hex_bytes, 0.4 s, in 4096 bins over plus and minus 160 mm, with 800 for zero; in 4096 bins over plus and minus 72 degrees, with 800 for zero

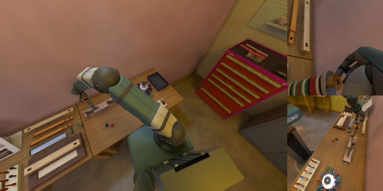R -492 687 437, 3 97 26, -98 -1 17, 12, tips 18 27 106, 18 65 108, 7 44 68. Base. Camera 978, 0 84 54, 100 0 0

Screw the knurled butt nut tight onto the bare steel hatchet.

8388067FB7F7AC8BDFFFF8038137FF8037EE7F68008077DD800800800
